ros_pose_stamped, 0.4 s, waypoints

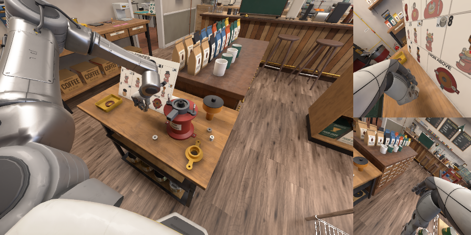R 406 -388 444, 0 0 -100, 100 0 0, 104, tips 9 -10 133, 25 112 135, 7 113 135, -11 113 131. L 554 435 58, 0 0 -100, -19 -98 0, 10, tips 16 -37 134, 26 -64 135, 7 -63 135, -11 -43 66. Base. Head 25 45. Camera 128 34 546, 64 29 -71, 42 -91 0
right_pose: {position: {x: 0.4064, y: -0.3878, z: 0.4440}, orientation: {x: -0.707, y: -0.707, z: 0.001, w: 0.001}}
right_gripper: {position: 0.1037}
right_thumb: {thumb_x: 0.0088, thumb_y: -0.0100, thumb_z: 0.1331}
right_index: {index_x: 0.0249, index_y: 0.1122, index_z: 0.1349}
right_middle: {middle_x: 0.0065, middle_y: 0.1127, middle_z: 0.1353}
right_ring: {ring_x: -0.0114, ring_y: 0.1131, ring_z: 0.1314}
left_pose: {position: {x: 0.5544, y: 0.4353, z: 0.0583}, orientation: {x: -0.996, y: 0.094, z: -0.001, w: 0.000}}
left_gripper: {position: 0.0102}
left_thumb: {thumb_x: 0.0164, thumb_y: -0.0371, thumb_z: 0.1338}
left_index: {index_x: 0.0260, index_y: -0.0636, index_z: 0.1353}
left_middle: {middle_x: 0.0066, middle_y: -0.0633, middle_z: 0.1349}
left_ring: {ring_x: -0.0106, ring_y: -0.0434, ring_z: 0.0660}
base: {forward: 0.0000, left: 0.0000, turn_left: 0.000}
head: {pan: 0.433, tilt: 0.791}

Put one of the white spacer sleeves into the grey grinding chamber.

right_pose: {position: {x: 0.4062, y: -0.3887, z: 0.4438}, orientation: {x: -0.707, y: -0.707, z: 0.000, w: 0.001}}
left_pose: {position: {x: 0.5547, y: 0.4293, z: 0.1742}, orientation: {x: -0.998, y: -0.061, z: 0.005, w: 0.001}}
left_gripper: {position: 0.0000}
left_thumb: {thumb_x: 0.0174, thumb_y: -0.0531, thumb_z: 0.1287}
left_index: {index_x: 0.0240, index_y: -0.0556, index_z: 0.1323}
left_middle: {middle_x: 0.0066, middle_y: -0.0553, middle_z: 0.1319}
left_ring: {ring_x: -0.0106, ring_y: -0.0447, ring_z: 0.0611}
base: {forward: 0.0000, left: 0.0002, turn_left: 0.000}
